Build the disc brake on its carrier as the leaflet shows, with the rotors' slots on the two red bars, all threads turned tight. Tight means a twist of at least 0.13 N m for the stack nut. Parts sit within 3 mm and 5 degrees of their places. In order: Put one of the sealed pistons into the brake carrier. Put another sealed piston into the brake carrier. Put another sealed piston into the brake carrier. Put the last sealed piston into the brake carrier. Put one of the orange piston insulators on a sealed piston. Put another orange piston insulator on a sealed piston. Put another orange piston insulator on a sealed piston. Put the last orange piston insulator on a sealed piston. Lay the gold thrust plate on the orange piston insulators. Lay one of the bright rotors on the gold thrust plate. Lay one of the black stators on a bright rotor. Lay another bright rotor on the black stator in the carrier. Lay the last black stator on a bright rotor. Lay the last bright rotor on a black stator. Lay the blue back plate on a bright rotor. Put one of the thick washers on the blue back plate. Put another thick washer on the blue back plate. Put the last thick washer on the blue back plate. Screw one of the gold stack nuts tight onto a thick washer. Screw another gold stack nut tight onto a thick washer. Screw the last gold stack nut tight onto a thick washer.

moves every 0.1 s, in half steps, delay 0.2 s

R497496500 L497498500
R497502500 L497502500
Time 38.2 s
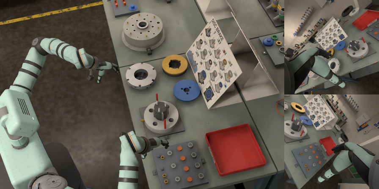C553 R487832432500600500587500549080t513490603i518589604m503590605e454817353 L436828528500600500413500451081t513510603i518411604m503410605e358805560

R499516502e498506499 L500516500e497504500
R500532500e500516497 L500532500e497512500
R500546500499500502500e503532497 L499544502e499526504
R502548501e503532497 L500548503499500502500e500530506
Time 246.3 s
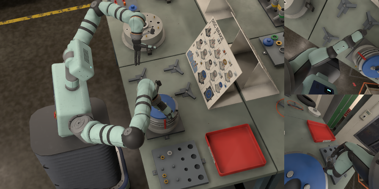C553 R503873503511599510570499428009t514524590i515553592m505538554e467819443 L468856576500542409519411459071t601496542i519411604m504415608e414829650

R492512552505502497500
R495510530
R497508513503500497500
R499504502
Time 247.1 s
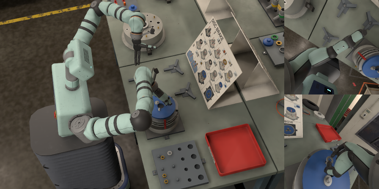C553 R501876522516598514568500426009t514524590i515553592m505538554e473819461 L468856576500541409519411459071t601496542i519411604m504415608e414829650

hold
hold
hold
R498498496
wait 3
R497500497
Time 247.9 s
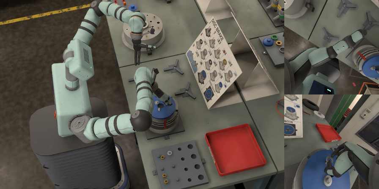C553 R501876522516598514568500427009t514524590i515553592m505538554e473819461 L468856577500541409519411459071t601496542i519411604m504415608e414829650

R497506497
R497512497
R497516497
R498516499
R498512499
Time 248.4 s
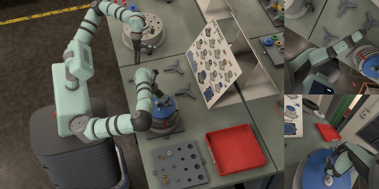C553 R501878522516598514568500426009t514524590i515553592m505538554e474820461 L468856577500541409519411459071t601496542i519411604m504415608e414829650

hold
R497500497
hold
hold
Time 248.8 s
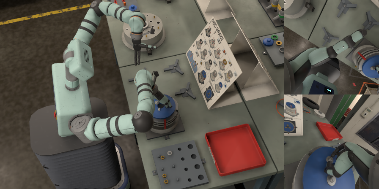C553 R501881522516598514568500426009t514524590i515553592m505538554e475822461 L468856577500541409519411459071t601496542i519411604m504415608e414829650

hold
R498498499500498500500t500502499i501498499
R500498497500494500500t500499500i500500501
R500498497500494500500i500501500
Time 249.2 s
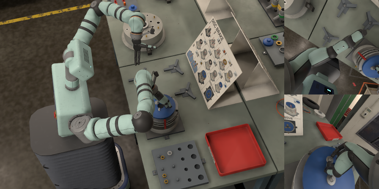C553 R501881522516598514568500427009t514524590i515553591m505538554e475822461 L468856577500541409519411459071t601496542i519411604m504415608e414829650

R498496499500496500500t500498500i500502500
R497486497t500497500i500503500
R498474493500498500500t499495501i499506500m500499502
R500468476499500502500t499496500i499506500m500499504
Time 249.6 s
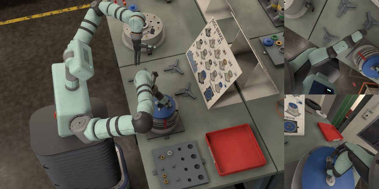C553 R501881521515598514570500429010t514523590i515554592m505538554e474822460 L468856576500541409519411459071t601496542i519411604m504415608e414829650

R500466455497502503500m500500505
R501468429495502506500m500500505
R504478408492502509500m500500504
R506500396492502509500
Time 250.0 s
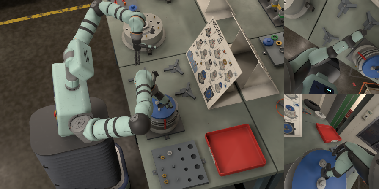C553 R501875516514598514571500429018t514518590i514561592m505537558e471819454 L468856577500541409519411459071t601496542i519411604m504415608e414829650

R505522390491502508500
R504544395491502508500m500500501
R502562403491502508500
R502574412492502506500
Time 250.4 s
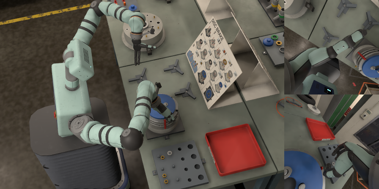C553 R502875494508599508570500428018t513518590i514561592m505537562e463820437 L468856576500541409519411459071t601496542i519411604m504415608e414829650

R503578420492502506500
R501570435495502506500
R499558452496502505500
R498540472
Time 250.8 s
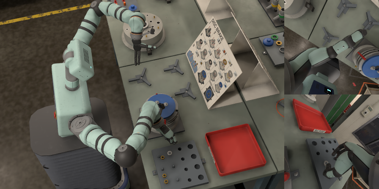C553 R503891474502600502569500428018t513518590i514561592m505537562e457828424 L468856576500541409519411459071t601496542i519411604m504415608e414829650

R499524486
hold
hold
R497496500
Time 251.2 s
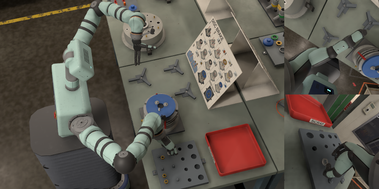C553 R503902467500600500568500427018t513518590i514561592m505537562e456832420 L468856576500542409519411459071t601496542i519411604m504415608e414829650

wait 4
R499498502
hold
R499496502
hold
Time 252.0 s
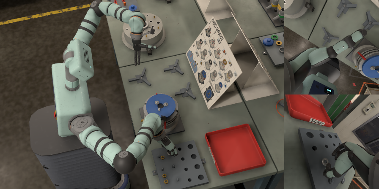C553 R503902467500600500568500427018t513518590i514561592m505537562e456832421 L468856576500541409519411459071t601496542i519411604m504415608e414829650

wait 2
R497504500t500501500i500499499
R496510499t500503500i500496499m500500499
R496518499t500501500i500499500m500499500
R497522500t500503500i500498500m500500499
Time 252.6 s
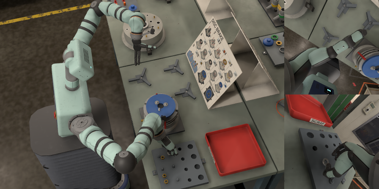C553 R503903467500600500568500427018t513518590i514561591m505537562e456833421 L468856576500541409519411459071t601496542i519411604m504415608e414829650

R497516500t501501500m500500501
R497508500m499500500
R497502500t501502499i501496499m500500498
Rt500499500i500500501m500500501
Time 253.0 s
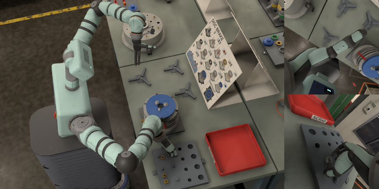C553 R503907467500600500568500427014t514521590i514558591m505537562e458834421 L468856576500541409519411459071t601496542i519411604m504415608e414829650

R498498499t500499500m500500501
hold
Ri500501500
hold
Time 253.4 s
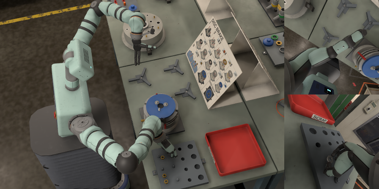C553 R503908467500600500568500427013t514521590i514557591m505536562e458834421 L468856576500541409519411459071t601496542i519411604m504415608e414829650

Rt500504500i500494499
R497496500500496500500i500495500
R497496500500494500500t500504500i500495500
R497496500500494500500t500503500i500495500
R499498502500494500500t500500499i500498499
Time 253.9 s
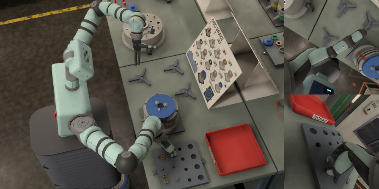C553 R503908467500600500570500428009t514523590i515554592m505536562e458835421 L468856576500541409519411459071t601496542i519411604m504415608e414829650

R499498502500494500500t500502499i501496498m500500497
hold
R498498499500496500500t501504499i501496498
R497498500498494499500m500500497
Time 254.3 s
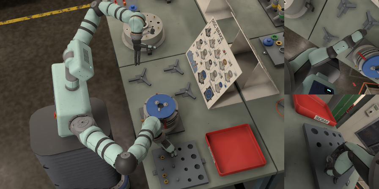C553 R503908467500600500573500431009t514523590i515553592m505537561e457835420 L468856576500541409519411459071t601496542i519411604m504415608e414829650

R497498500498494499500
R498496499500496500500m500500497
R498490499m500500497
R497482500
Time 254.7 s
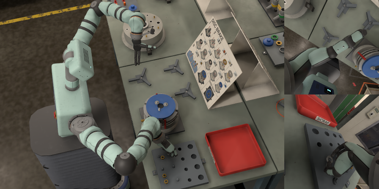C553 R503908467500600500575499434008t515524590i515553592m505537557e456835420 L468856576500541409519411459071t601496542i519411604m504415608e414829650

R496472502
R496460507
R494448516501500498500
R492436530503502497500
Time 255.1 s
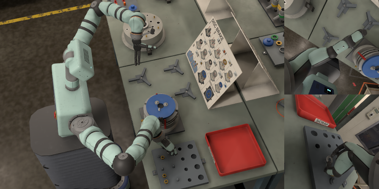C553 R502903467500600500575500434008t515524591i515553592m505537555e455834419 L468856576500541409519411459071t601496542i519411604m504415608e414829650

R489428546504504495500
R484424561507504495500
R481420574507504495500
R477424584507504492500
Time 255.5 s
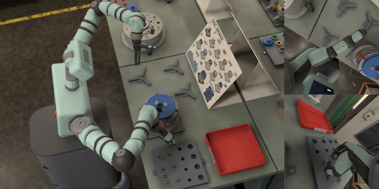C553 R501889475503600503574499433008t515524591i515553591m505537555e455829421 L468856576500542409519411459071t601496542i519411604m504415608e414829650

R477436591508506491500
R475456595509506492500
R477476594509506492500
R479494582508506494500
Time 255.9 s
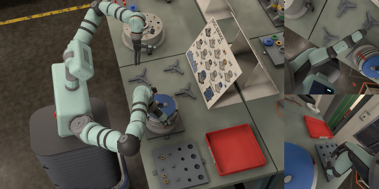C553 R497875495509599508571499430008t515524591i515553591m505537555e461820433 L468856576500542409519411459071t601496542i519411604m504415608e414829650

R482506566508504494500
R486510546507502495500
R492510525
R496508507
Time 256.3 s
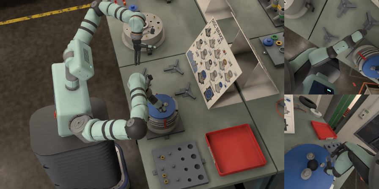C553 R493874512515598513568499427008t515524591i515553591m505537555e469817450 L468856577500541409519411459071t601496542i519411604m504415608e414829650

hold
hold
hold
hold
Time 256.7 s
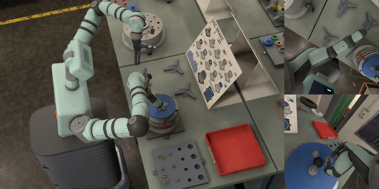C553 R493876514515598514568500427008t515524591i515553591m505537555e471818453 L468856576500541409519411459071t601496542i519411604m504415608e414829650

hold
R497502497497500503500
R495506496498500506500
R497512497498500506500
R497516497
R498516499
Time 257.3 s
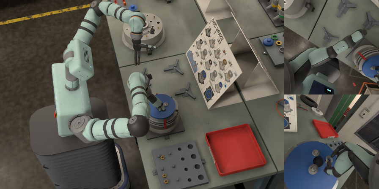C553 R492877514513598513568501427008t515524591i515553591m505537555e471818453 L468856577500541409519411459071t601496542i519411604m504415608e414829650

R498514499
hold
hold
hold
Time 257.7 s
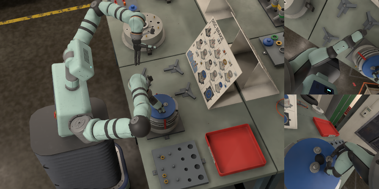C553 R492881514511599512568501427008t515524591i515553591m505537555e472820454 L468856576500541409519411459071t601496542i519411604m504415608e414829650

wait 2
R498500499500498500500t500502499i500498500
R498500499500496500500t499500500i500499500
R498500499500494500500t500499500i500501500
R498498499t500498500i500502500
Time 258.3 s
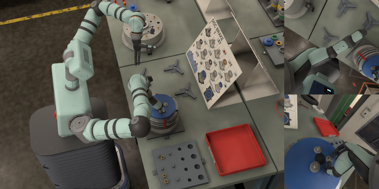C553 R492881514511599512569501428008t515524591i515553591m505537555e472820454 L468856576500541409519411459071t601496542i519411604m504415608e414829650

R500488497500498500500t500497500i500503500
R498478493500498500500t500496500i500504500
R499470480499496502500t499497500i499505500m500500503
R499466465497494500500m500500505
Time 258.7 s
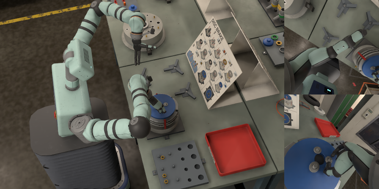C553 R492880513511599512571501430012t515521591i515555591m505537555e472820453 L468856577500541409519411459071t601496542i519411604m504415608e414829650

R500470442497492500500m500500505
R502476422496490502500m500500504
R505494406495488503500m500500503
R506514396495486503500
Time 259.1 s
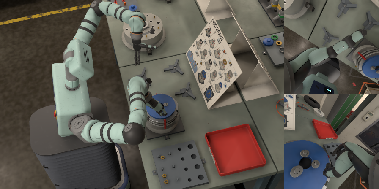C553 R493874504509599511575500433016t514519591i514560591m505536560e466818444 L468856577500541409519411459071t601496542i519411604m504415608e414829650

R504530395493486505500
R503540396493486505500
R504546398493488502500
R504548398493488502500
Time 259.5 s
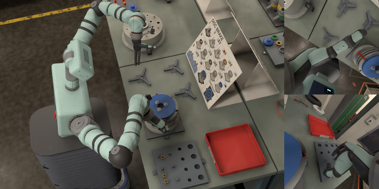C553 R494878481505600508582500442016t514519591i514560591m505536562e453824423 L468856576500541409519411459071t601496542i519411604m504415608e414829650

R503550399495486503500
R503550402495486503500
R502550406493488502500
R503548415494490500500
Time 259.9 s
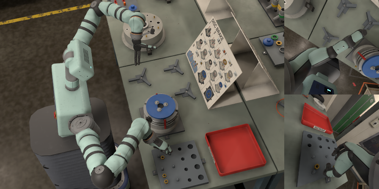C553 R495890458502600504587500451016t514519591i514560591m505536562e435834407 L468856576500541409519411459071t601496542i519411604m504415608e414829650

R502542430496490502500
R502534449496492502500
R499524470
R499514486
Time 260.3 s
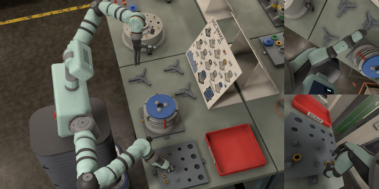C553 R496901441500600501591500458016t514519591i514560591m505536562e420838402 L468856576500541409519411459071t601496542i519411604m504415608e414829650

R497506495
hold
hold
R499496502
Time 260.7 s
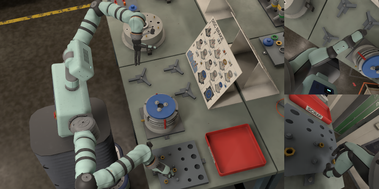C553 R496904438500600500591500459016t514519591i514560591m505536562e418839401 L468856576500542409519411459071t601496542i519411604m504415608e414829650

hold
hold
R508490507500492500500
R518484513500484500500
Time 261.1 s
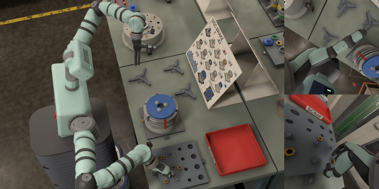C553 R496904438500600500591500459016t514519591i514560591m505536562e418838401 L468856576500542409519411459071t601496542i519411604m504415608e414829650

R533486520500474500500
R544490525500466500500
R546496527501464498500
R541500525501466498500
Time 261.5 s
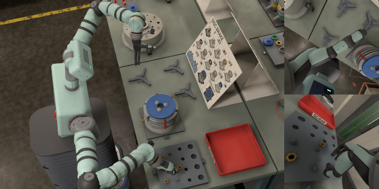C553 R502902441500600500596500474016t514519591i514560591m505536562e421838402 L468856576500542409519411459071t601496542i519411604m504415608e414829650

R527504518501476498500
R513508509501488498500
R505506504
R499500502498498499500
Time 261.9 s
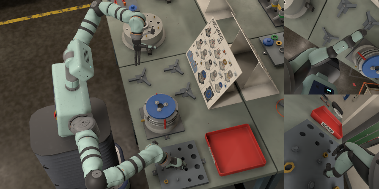C553 R510903445500600500600500494016t514519591i514560591m505536562e428837404 L468856576500542409519411459071t601496542i519411604m504415608e414829650

hold
R497496500500500500500
hold
hold
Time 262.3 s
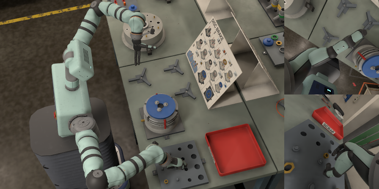C553 R510904446500600500600500496016t514519591i514560591m505536562e429837404 L468856576500542409519411459071t601496542i519411604m504415608e414829650

R499496502500508500500
R499494502500518500500
R500494503500530500500
R502492504500542500500
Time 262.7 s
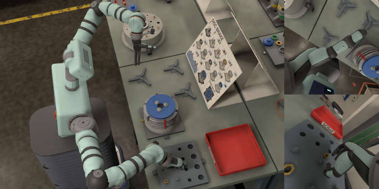C553 R510904446500600500600500492016t514519591i514560591m505536562e430837404 L468856576500542409519411459071t601496542i519411604m504415608e414829650

R503490505500556500500
R506490505498568499500e560486531
R506490505498574499500
R506488505497574500500
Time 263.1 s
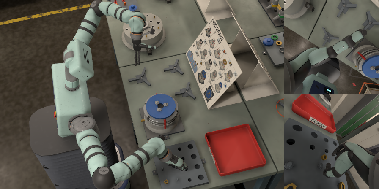C553 R511903446500600501590501456016t514519591i514560591m505536562e436837406 L468856576500542409519411459071t601496542i519411604m504415608e414829650

R505492507499570502500
R503496505500564500500
R502502504500552500500
R500504503497540500500
